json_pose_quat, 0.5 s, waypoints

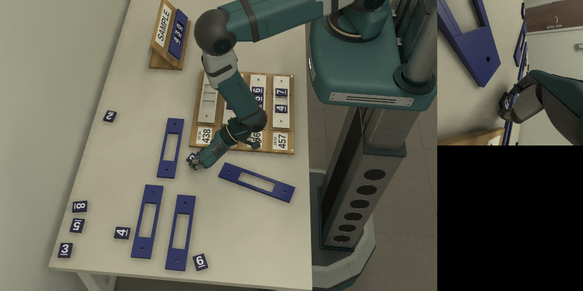R 438 126 793, 60 -30 -74, 45 89 0, 16, tips 14 24 124, 15 66 125, 7 45 64. Base. Camera 294 917 1989, 5 -58 -81, -100 -10 0
{"arm": {"position": [0.438, 0.126, 0.793], "rotation": [0.351, 0.218, 0.907, -0.084], "gripper": 0.016, "thumb": [0.014, 0.024, 0.124], "index": [0.015, 0.066, 0.125], "middle": [0.007, 0.045, 0.064]}, "base": [0.000, 0.000, 0.000]}

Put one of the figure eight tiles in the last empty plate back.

{"arm": {"position": [0.438, 0.127, 0.800], "rotation": [0.344, 0.227, 0.908, -0.079], "gripper": 0.028, "thumb": [0.014, 0.011, 0.125], "index": [0.015, 0.079, 0.125], "middle": [0.007, 0.044, 0.066]}}
